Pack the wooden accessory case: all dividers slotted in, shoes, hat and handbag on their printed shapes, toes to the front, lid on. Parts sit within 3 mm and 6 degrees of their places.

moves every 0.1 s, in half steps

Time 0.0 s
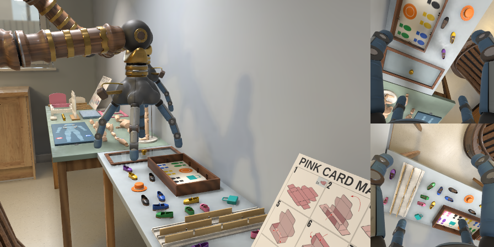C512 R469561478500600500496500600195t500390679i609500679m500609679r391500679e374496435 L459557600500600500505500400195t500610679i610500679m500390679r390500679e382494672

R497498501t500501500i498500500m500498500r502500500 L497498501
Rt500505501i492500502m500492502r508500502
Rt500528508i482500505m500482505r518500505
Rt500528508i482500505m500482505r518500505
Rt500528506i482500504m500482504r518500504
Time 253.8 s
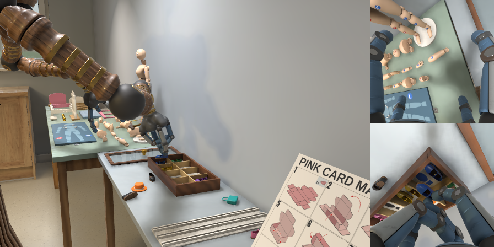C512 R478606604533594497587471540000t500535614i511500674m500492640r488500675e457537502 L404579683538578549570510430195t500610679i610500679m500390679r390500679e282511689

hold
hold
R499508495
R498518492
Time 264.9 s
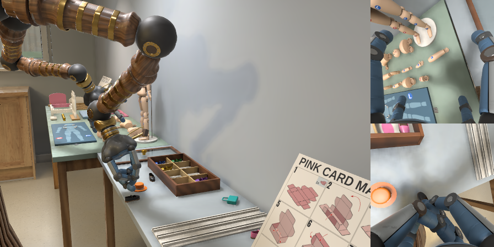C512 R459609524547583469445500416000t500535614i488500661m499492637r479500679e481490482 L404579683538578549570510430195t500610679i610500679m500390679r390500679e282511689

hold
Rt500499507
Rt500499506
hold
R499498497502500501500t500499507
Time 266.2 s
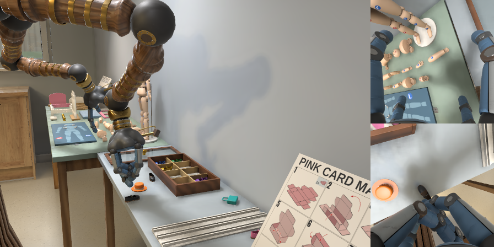C512 R458607523519594473435492425000t500535614i488500661m499492638r479500679e481483464 L404579683538578549570510430195t500610679i610500679m500390679r390500679e282511689

R498496496507518530500t500499507
R498496496507518530500t500499508
R499496495506518529500
R499496495506518529500
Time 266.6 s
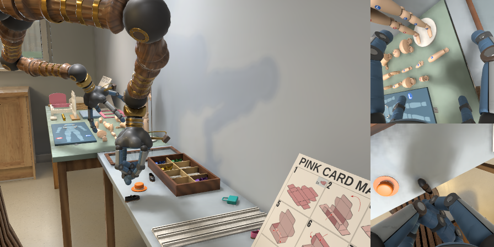C512 R457606523494597476428479434000t500535614i488499661m499492637r479500679e478481453 L404579683538578549570510430195t500610679i610500679m500390679r390500679e282511689

R497500493504516528500i489501488
R496504495502512524500
R493510496501510517500t500499507
R494510494503508511500t500499506
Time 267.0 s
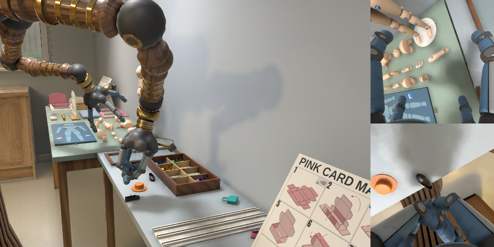C512 R455606522476595480427468440000t500535614i488500661m499492638r479500679e476485448 L404579683538578549570510430195t500610679i610500679m500390679r390500679e282511689

R496510495501504505500
R496508495t500499507
Rt500499508
hold
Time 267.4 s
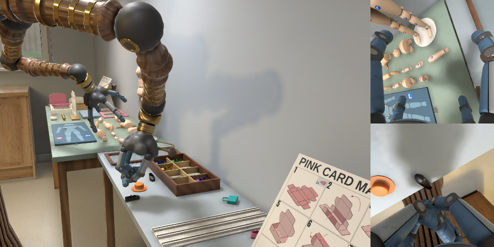C512 R454609521472594481426466442000t500535614i488499660m499492637r479500679e475487447 L404579683538578549570510430195t500610679i610500679m500390679r390500679e282511689

hold
Rt500499508i514501511
hold
Rt500499507i514500510
Rt500499506i512500507
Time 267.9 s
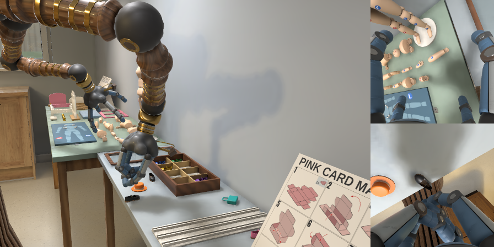C512 R455609521472594481426466442000t500535614i500500670m499492639r480500679e475487447 L404579683538578549570510430195t500610679i610500679m500390679r390500679e282511689

Ri512500506
Ri512500505
Rt500500507i512500505
Ri509500503
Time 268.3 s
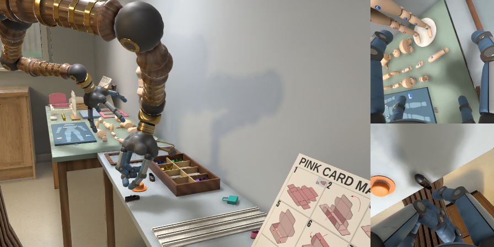C512 R455609521472594481426466442000t500535614i514500677m499492638r480500679e475487447 L404579683538578549570510430195t500610679i610500679m500390679r390500679e282511689

Rt500500508
hold
R498500499
Rt500499506
Rt500499505
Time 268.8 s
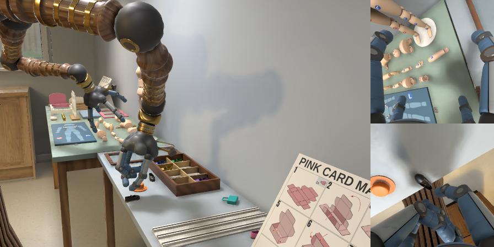C512 R455609522472594481426466442000t500535614i520500679m499492639r480500679e475487447 L404579683538578549570510430195t500610679i610500679m500390679r390500679e282511689

hold
R500504500t500499506
R502512501t500500507
R501520503500502500500t500500508
R501528503500504500500e500518512
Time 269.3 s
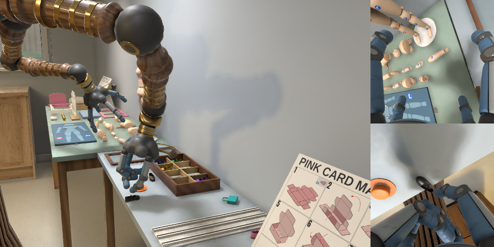C512 R455611522471594481426466442000t500535614i520500679m499492638r480500679e475489448 L404579683538578549570510430195t500610679i610500679m500390679r390500679e282511689

R499528502e500516512
R497524498
R494518494t500499506
R494512494t500499505
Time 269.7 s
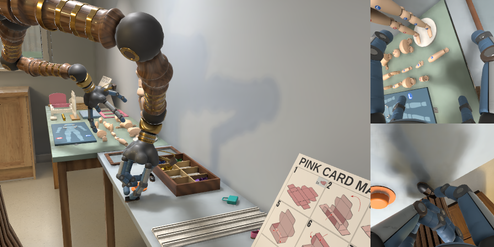C512 R455617522471594481425466443000t500535615i520500679m499492639r480500679e475492449 L404579683538578549570510430195t500610679i610500679m500390679r390500679e282511689

R497506498
R498502499t500499506
Rt500499507
Rt500500508
hold
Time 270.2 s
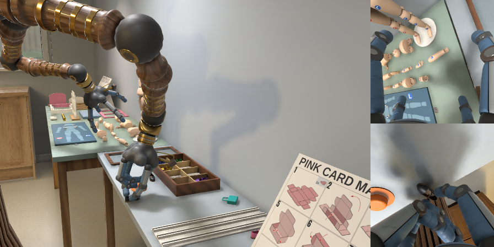C512 R454618522471594481425466443000t500535614i520500679m500492638r480500679e474493449 L404579683538578549570510430195t500610679i610500679m500390679r390500679e282511689

Ri486500493r514500493
Ri484500491r516500491
Rt500499506i485500491r515500491
Rt500499505i485500490r515500490
hold
Rt500499506
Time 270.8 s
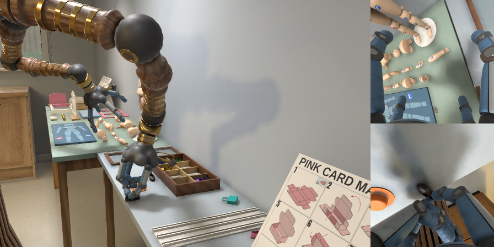C512 R454618522471594481425466443000t500535614i512500675m500492639r488500675e474493449 L404579683538578549570510430195t500610679i610500679m500390679r390500679e282511689

Rt500499507
hold
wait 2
R499494497
R499488497
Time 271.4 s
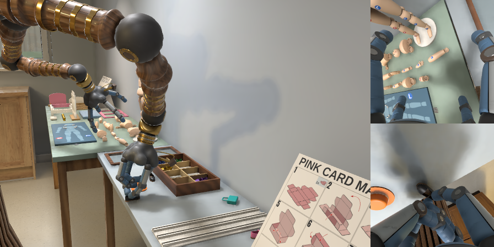C512 R454617522471594481425466443000t500534614i512500675m500492639r488500675e474493449 L404579683538578549570510430195t500610679i610500679m500390679r390500679e282511689

hold
hold
hold
R509498505
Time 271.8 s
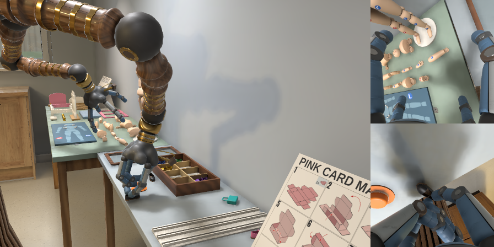C512 R455616522471594481425466443000t500535614i512500675m500492639r488500675e474492449 L404579683538578550570510430195t500610679i610500679m500390679r390500679e282511689

R521498512
R534500521
R540502526
R545502527e510502534
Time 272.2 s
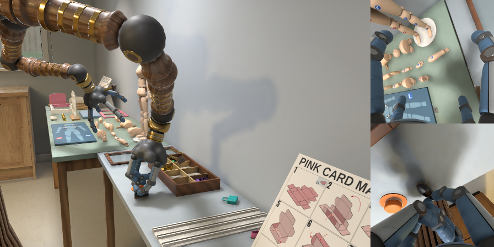C512 R463617527471594481425465443000t500534614i512500675m500492639r488500675e476493453 L404579683538578550570510430195t500610679i610500679m500390679r390500679e282511689

R545500527e510500534
R538498523e507504527
R526500515e505504519
R513500506
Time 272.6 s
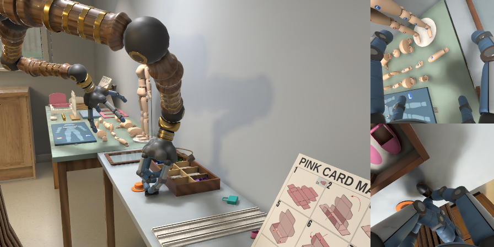C512 R470617532471594481425466443000t500535614i512500675m500492639r488500675e477493459 L404579683538578549570510430195t500610679i610500679m500390679r390500679e282511689

R503498499
R499498497
hold
Ri493500499r507500499
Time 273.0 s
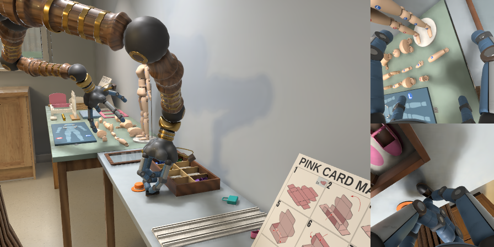C512 R470617532471594481425466443000t500534614i512500675m500492639r488500675e477493459 L404579683538578549570510430195t500610679i610500679m500390679r390500679e282511689

hold
Rt500500506
Ri493500498r507500498
Ri493500498r507500498
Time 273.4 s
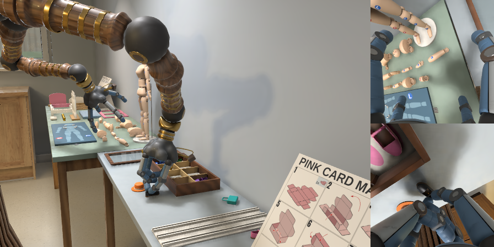C512 R470617532471594481425466443000t500535614i510500677m500492639r489500678e477493459 L404579683538578549570510430195t500610679i610500679m500390679r390500679e282511689

Ri493500498r507500498
hold
hold
hold
hold
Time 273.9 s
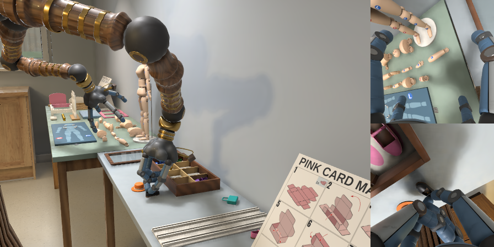C512 R470617532471594481425466443000t500535614i509500678m500492639r490500679e477493459 L404579683538578549570510430195t500610679i610500679m500390679r390500679e282511689

R498498499
R498494499
R501484498
R501474498
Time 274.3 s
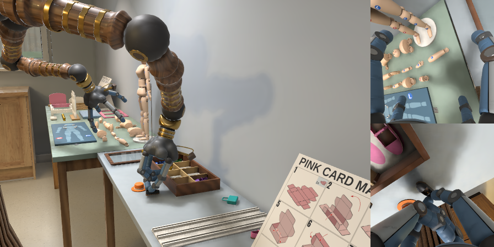C512 R471614532471594481425466443000t500535614i510500678m500492639r490500679e478492459 L404579683538578549570510430195t500610679i610500679m500390679r390500679e282511689

R502460501500502500500
R503450502498506499500
R506448506497516493500e507464497
R505456510493528489500e507468504
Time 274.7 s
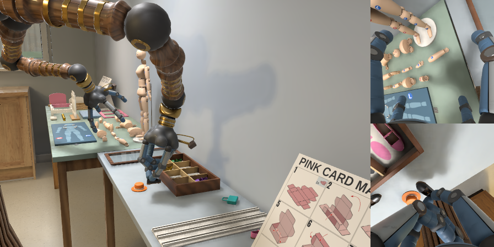C512 R472605533472594482421467448000t500535614i510500678m500492638r490500679e478486457 L404579683538578550570510430195t500610679i610500679m500390679r390500679e282511689

R510470515490544482500e507476509
R510484518488558477500e505486510
R514492520489566475500e504492512
R513496522490568473500e503498514
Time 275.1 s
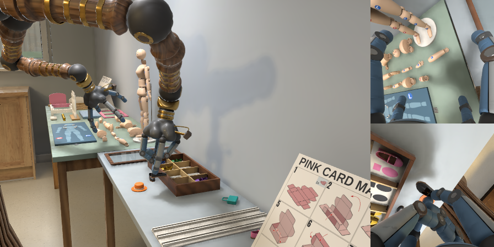C512 R475601538482597484402481494000t500535614i510500678m500492639r490500679e480482459 L404579683538578549570510430195t500610679i610500679m500390679r390500679e282511689

R513500522492570474500e503500514
R513500522495572474500
R514498523496572472500
R513498524498572473500
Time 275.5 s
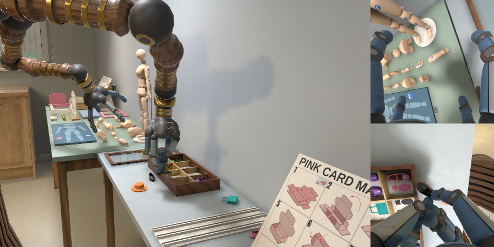C512 R479601544494599486412502547000t500535614i510500678m500492639r490500679e480482461 L404579683538578549570510430195t500610679i610500679m500390679r390500679e282511689

R513500522501572475500e500514512
R513500522503572476500
R513500522506572475500
R513500522508572475500
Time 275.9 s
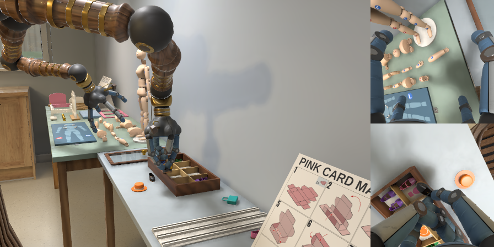C512 R482601549504599488445512583000t500535614i510500678m500492639r490500679e480487463 L404579683538578549570510430195t500610679i610500679m500390679r390500679e282511689

R515498521510574476500e494532506
R514498523512574477500e494534510
R513498522513572478500e491538507
R512500523516570477500
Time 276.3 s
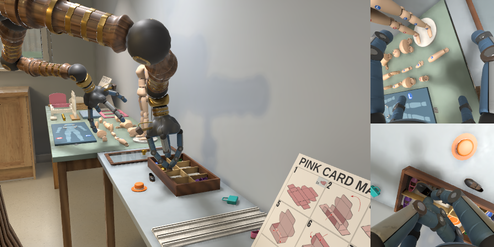C512 R487601555517598491508508599000t500535614i510500678m500492639r490500679e478494464 L404579683538578549570510430195t500610679i610500679m500390679r390500679e282511689

R513500522518570478500
R513500522520572479500
R514500520522572478500e481552508
R514500523522570478500
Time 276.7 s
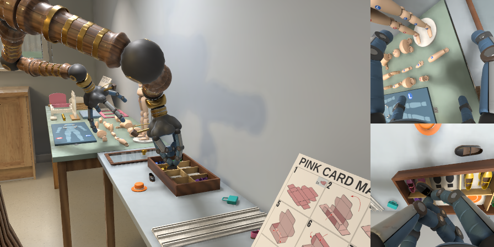C512 R490601560527596493553492584000t500535614i510500678m500492639r490500679e474506464 L404579683538578549570510430195t500610679i610500679m500390679r390500679e282511689

R513502522524564479500
R509506520525558482500
R508508514521548485500e478546505
R507512509514534488500
